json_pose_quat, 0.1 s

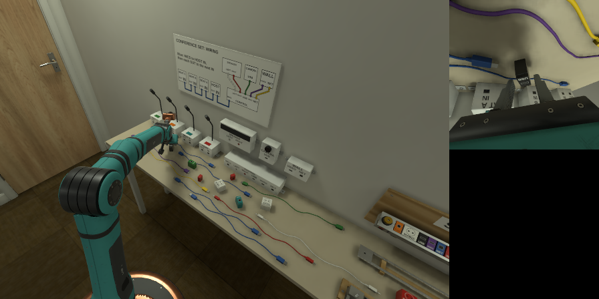R 645 563 45, 39 42 -82, -74 68 0, 41. Base. Camera 180 -367 880, 53 54 -65, 74 -67 5
{"arm": {"position": [0.645, 0.563, 0.045], "rotation": [0.276, -0.384, 0.873, 0.121], "gripper": 0.041}, "base": [0.000, 0.000, 0.000]}

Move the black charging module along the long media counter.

{"arm": {"position": [0.646, 0.564, 0.030]}}
